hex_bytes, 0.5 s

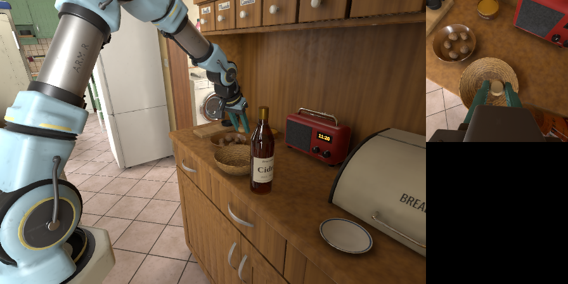R 89 305 811, 28 87 41, 80 3 -61, 30. Camera 476, -2 40 92, 100 5 0

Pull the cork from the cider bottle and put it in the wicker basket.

5F872CCCA80E82274DFBF
